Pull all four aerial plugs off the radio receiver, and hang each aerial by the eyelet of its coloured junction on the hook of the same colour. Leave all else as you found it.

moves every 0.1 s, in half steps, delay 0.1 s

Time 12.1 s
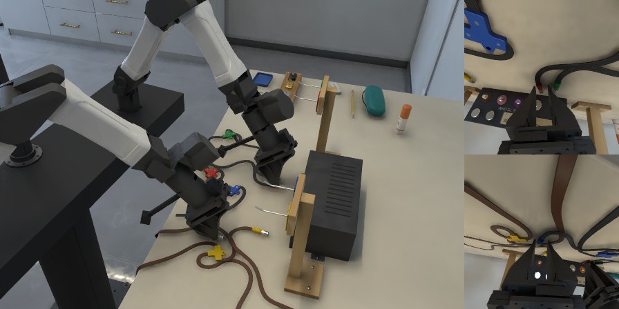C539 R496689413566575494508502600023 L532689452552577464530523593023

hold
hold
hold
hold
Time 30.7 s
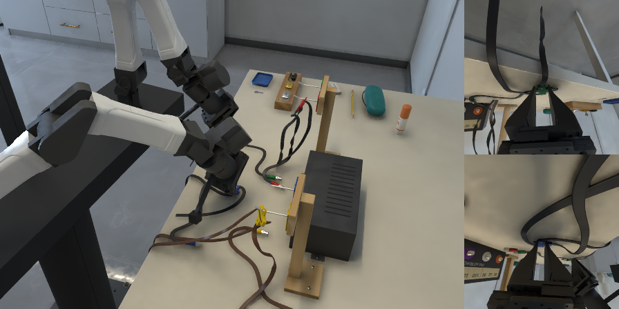C539 R503689448538574556418498558013 L500690505563577511476506597024

hold
hold
hold
hold
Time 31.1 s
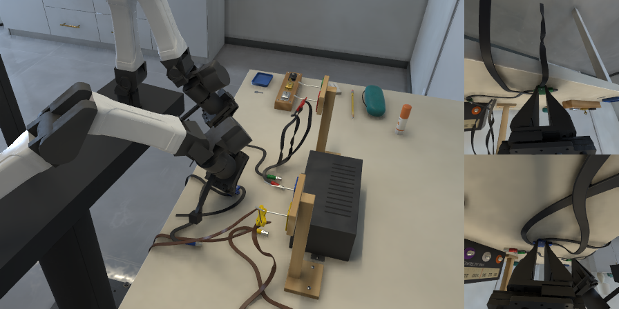C539 R503689448538574556418498558013 L500690505564575512476505597013

hold
hold
hold
hold
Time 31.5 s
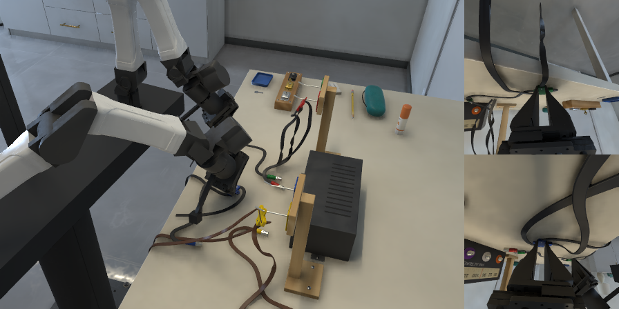C539 R503689448538574556418498558013 L500690505564575512476505597013

R500472506501500499500 L501472496497500500500
R507428501503502494500 L517428497497500494500
R508400477507510484500 L542394494493500479500
R511384455511520472500 L568386494490500465500
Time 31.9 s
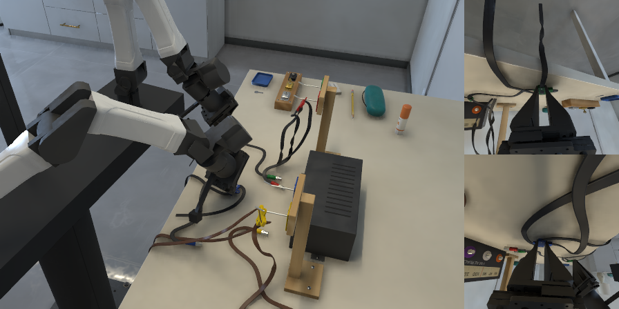C539 R504687447538574555419498558013 L500686506564576513475504597013

R514380438514526460500 L574390500490500459500
R517384432515526459500 L572392501488500458500
R512398431515526462500 L572388498487498456500
R505410429513526465500 L574384494487498456500
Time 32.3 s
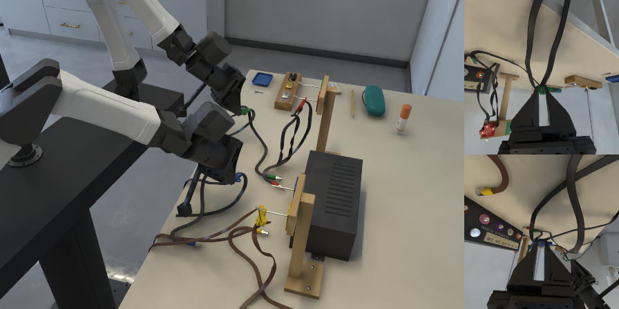C539 R505666436561558554429510570013 L512665505580559509477518596013

R500418432514526466500 L574386494488498458500
R500416435514524466500 L574392497488498460500
R500412435514524466500 L576396497488496460500
R502408435514526463500 L579402491488498463500
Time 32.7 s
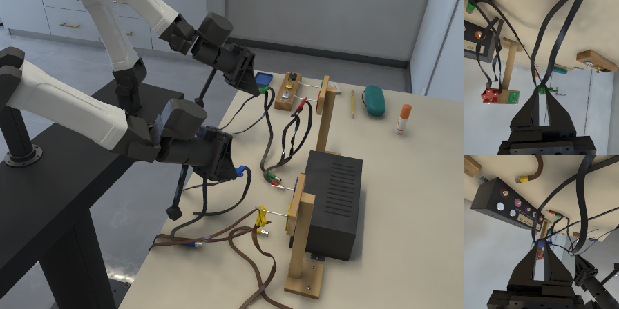C539 R505655426577542547442517580013 L523650505590542507480527594013

R504404434514526463500 L586422481491498472500
R509404433514524463500 L588442471494498480500
R534416435513520467500 L566462459
R556438437510514476500 L538478450
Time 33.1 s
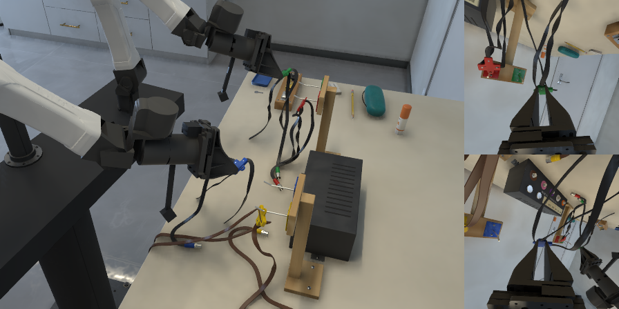C539 R505640414590521537459521589013 L538636502596527507484535592013

R553464435 L518486462
R539484438501504493500
R520498457
R513500482500500500500
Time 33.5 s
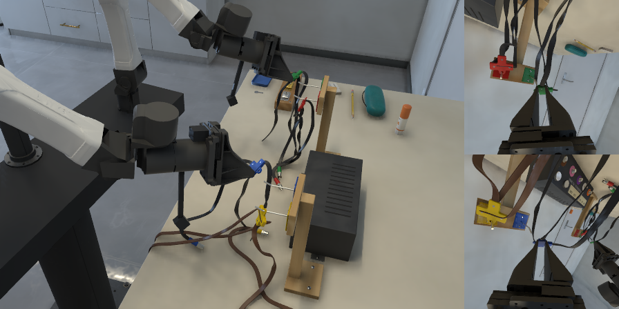C539 R513633402594511532466521592013 L541635495597525506485535592013

hold
hold
L510488499
hold
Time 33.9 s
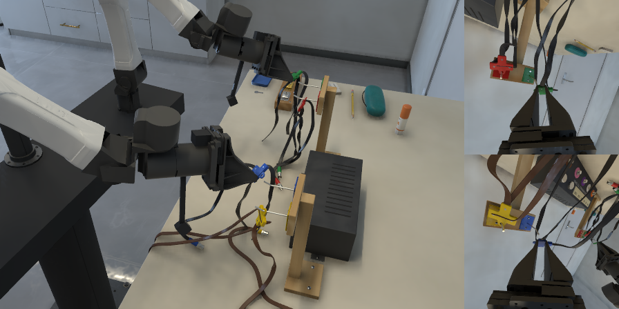C539 R513633400594511531467521592013 L541635495597525506485535592013

hold
hold
hold
hold
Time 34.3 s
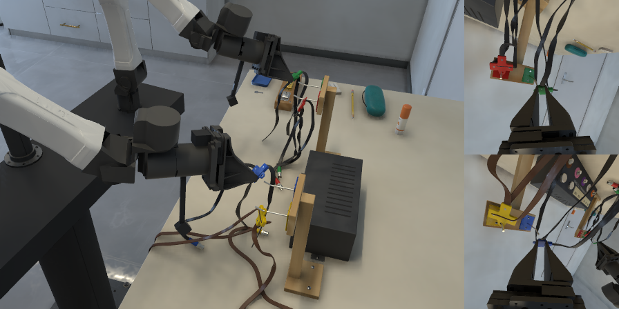C539 R513633400594511531467521592013 L541635495596526506485535592013

hold
hold
hold
hold
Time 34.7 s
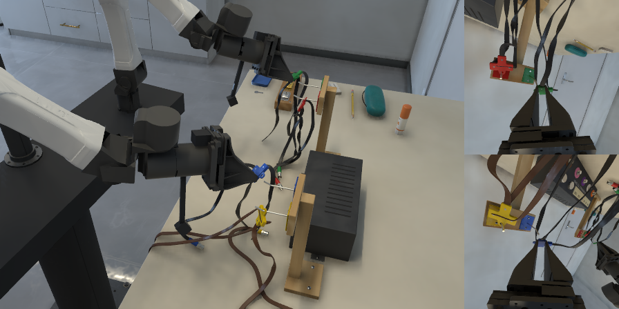C539 R513633400594511531467521592013 L541635495597526506485535592013

hold
hold
hold
hold
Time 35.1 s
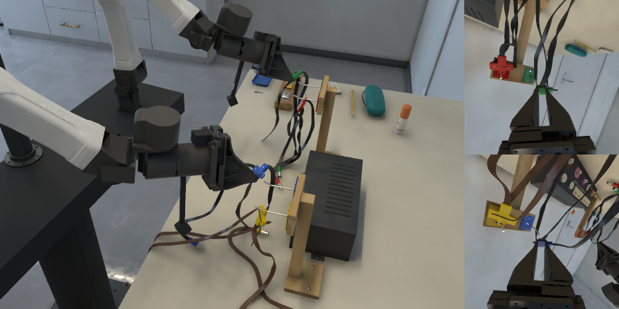C539 R513633400594511531467521592013 L541635495597526506485535592013

hold
hold
R504512504510500504500 L506496500499498499500
R501520507518502510500 L504506501501500501500
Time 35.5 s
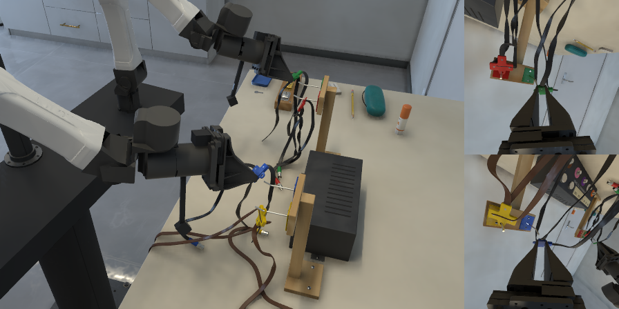C539 R513633400594511531467521592013 L541635495596526506485535592013

R503524506516502510500 L504512499500500503500
R503524503 L504518496501500504500
R504526501503500506500 L506518500501498504500
R506524500501500504500 L506516500501498504500
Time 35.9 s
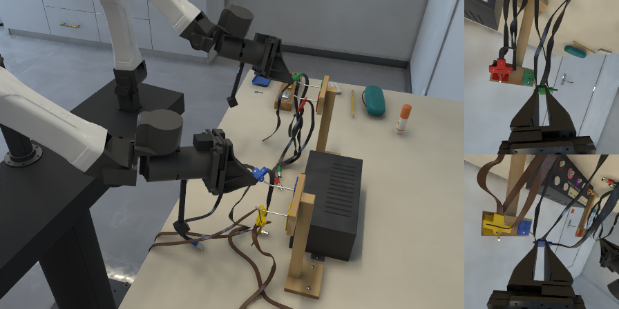C539 R513637401594513531467512594013 L542638495596528506484534593013

R510514499 L513506499500500500500
R517512500500500500500 L518502498
R518522501501500496500 L523502494500500500500
R513530501501500493500 L521502493
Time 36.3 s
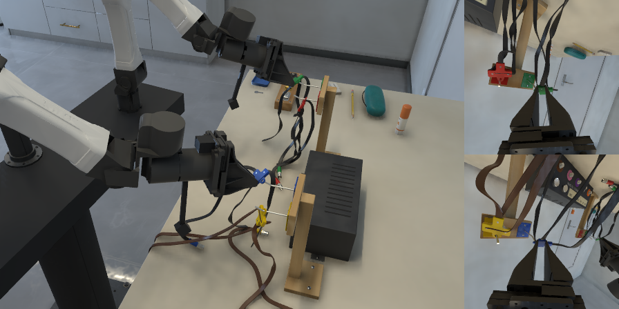C539 R515637401594513531467512594013 L543639495596528506484534593013

R507530501 L517498497
hold
hold
hold
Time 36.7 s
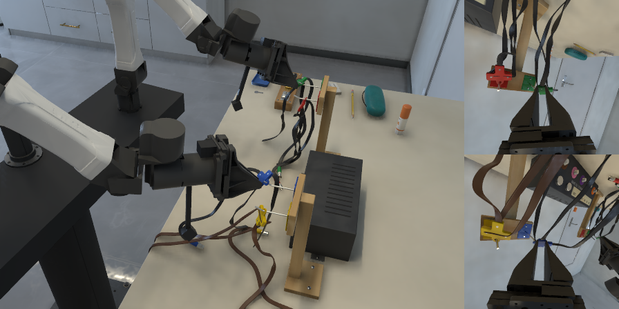C539 R516638401595508531468513594013 L545639494596528506484534593013

hold
hold
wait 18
R507526501500504489500 L510506499500496483500
R513526501498510473500 L513516496500492469500
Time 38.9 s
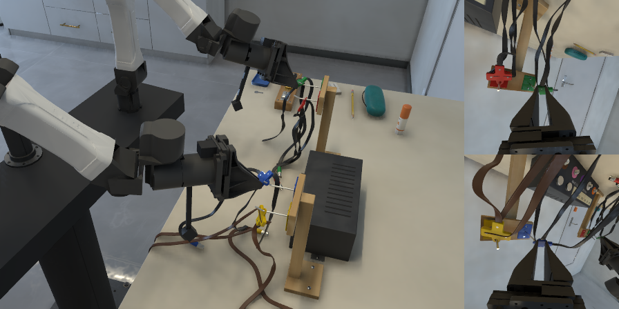C539 R516638401595508531468513594013 L545639494596528506484534593013

R517526497498514465500 L514516497498490459500
R514520500498514465500 L516516498498490459500
R518510501497512463500 L517514497498490459500
R525502500498512465500 L520510494498492462500
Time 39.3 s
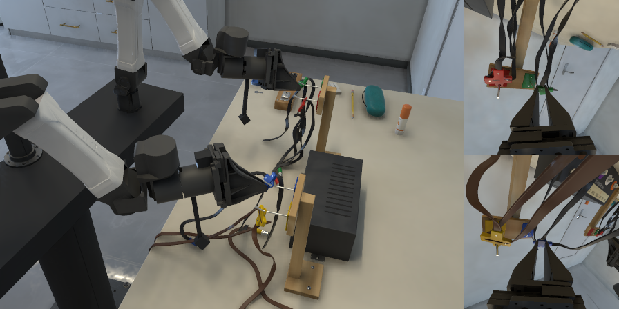C539 R519639401596484523480520596013 L547641494599501513488540591013

R531502494500508475500 L525502491498496473500
R530506493501502490514 L524496493500498486526
R518508498 L518496496500498494500
hold
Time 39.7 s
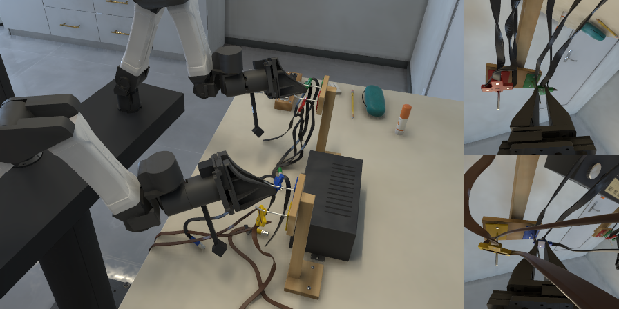C539 R523640399594471519488523597022 L550640492598485516492543590022

hold
hold
R504512501
hold
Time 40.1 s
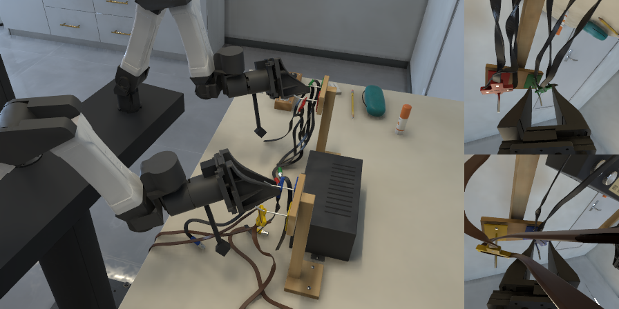C539 R523639399594470519488523597027 L551640492598485516492543590039

hold
hold
hold
hold
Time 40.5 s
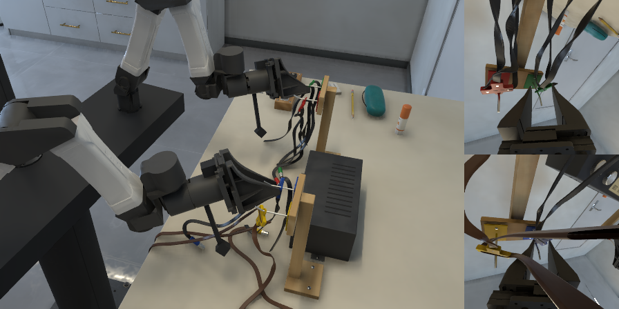C539 R523639399594470519488523597027 L551640492598484516493543590039

hold
hold
hold
hold
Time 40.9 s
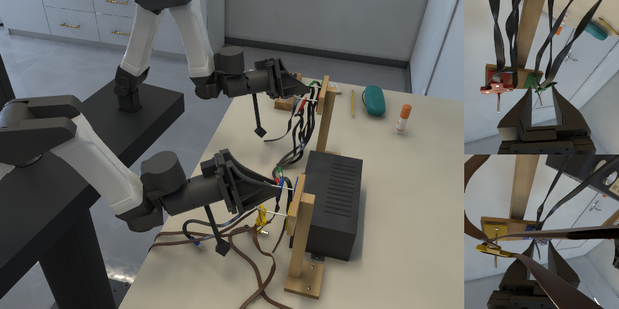C539 R523639399594470519488523597027 L551640492598484516493543590039

hold
hold
hold
hold
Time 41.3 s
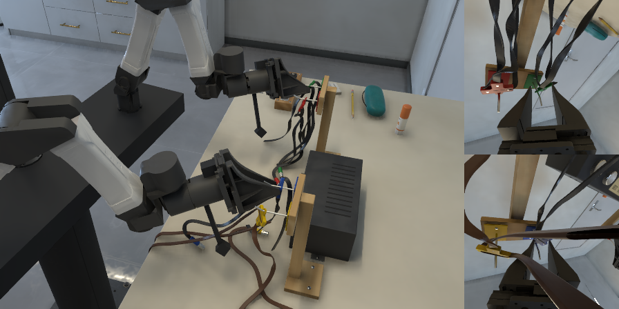C539 R523639399594470519488523597027 L551640492598484516493543590039

hold
hold
hold
hold
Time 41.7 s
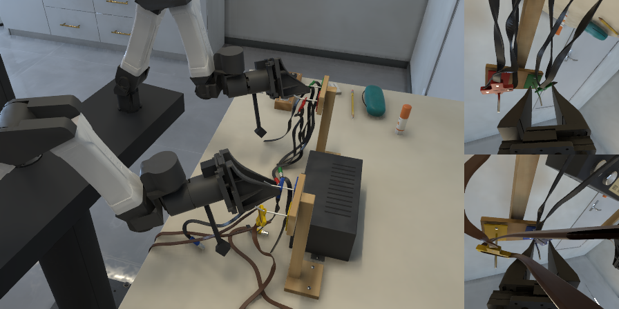C539 R523639399594470519488523597027 L551640492598484516493543590039

hold
hold
hold
hold
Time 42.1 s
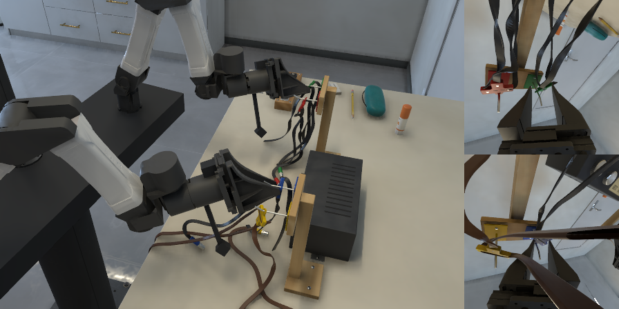C539 R523639399594470519488523597027 L551640492598484516493543590039

hold
hold
hold
hold
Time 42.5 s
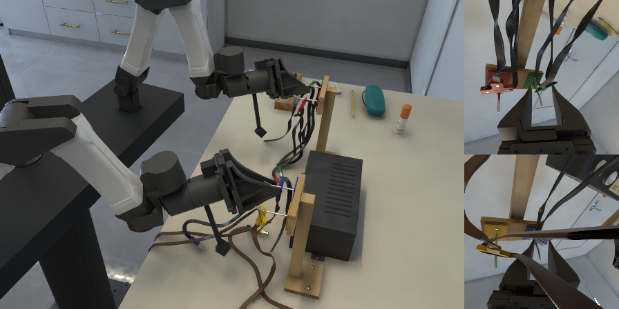C539 R523639399594470519488523597027 L551640492598484516493543590039

R499510501 L500498500
R479500502501500507500 L480496506501498507500
R452488497504500513500 L455494514503498514500
R424484486510502524500 L424490523506500525500
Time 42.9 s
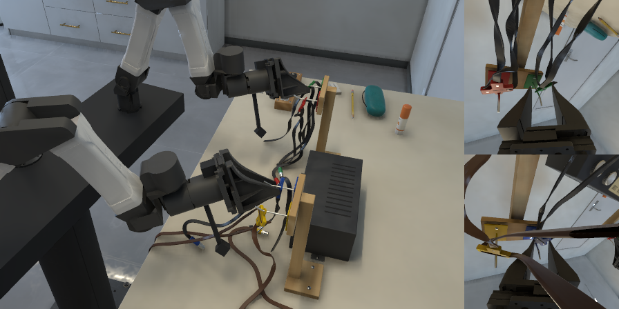C539 R522639399594471519487522597027 L550640492598486516492543590039

R407478484512502531500 L407492526507500532500
R407484489512500531500 L407500526509500534500
R415494501510500530500 L418516523509498531500
R424508500510500530500 L427530520507498530500
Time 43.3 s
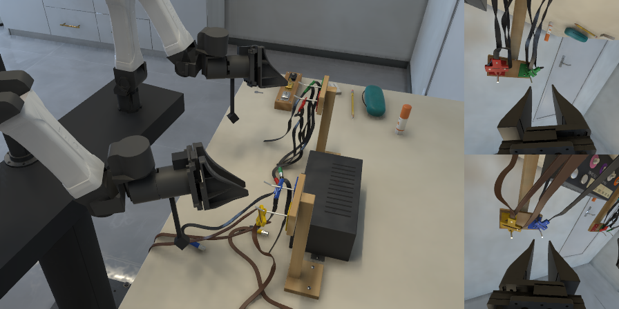C539 R505636397598489518484513598027 L533638498599505515484535592039

R422514499509500531500 L427530520507498530500
R422512499509500531500 L428524522506498528500
R429508500507502527500 L434518522506498525500
R451504502504502518500 L453516516504500518500
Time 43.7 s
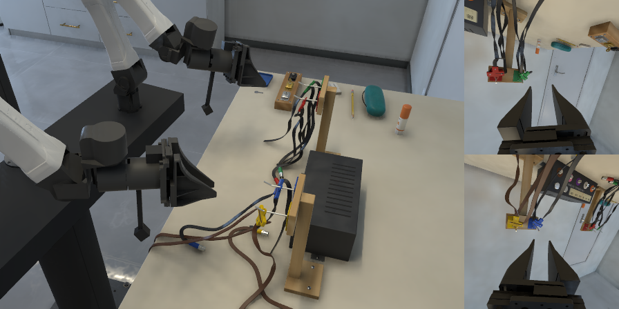C539 R493638397598505518482505598027 L522641501597520516478527594039

R477504500503502508500 L476514507
hold
hold
hold
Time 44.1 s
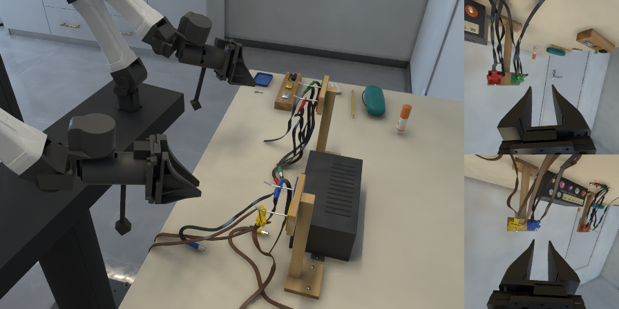C539 R488638397598512518482502598027 L517642503595527517477524594039

R493504499
hold
hold
hold
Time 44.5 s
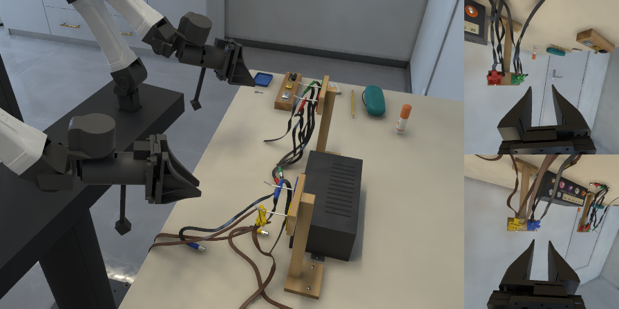C539 R488638397598512518482502598027 L517642503595527517477524594039

hold
hold
hold
hold
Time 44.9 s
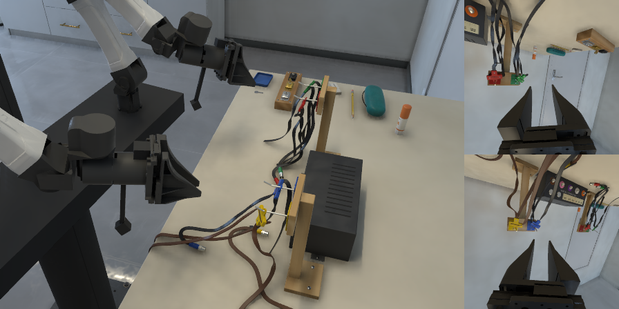C539 R488638397598512518482502598027 L517642503595527517477524594039

hold
hold
hold
hold
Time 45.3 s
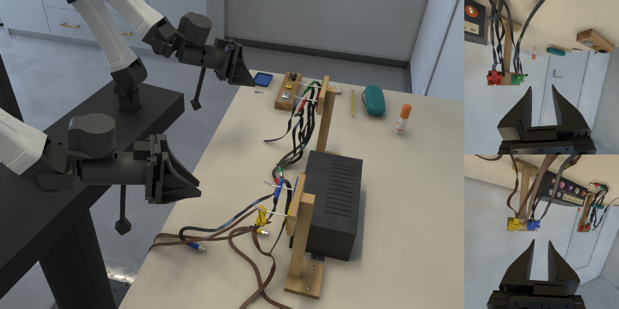C539 R488638397598512518482502598027 L517642503595527517477524594039

done
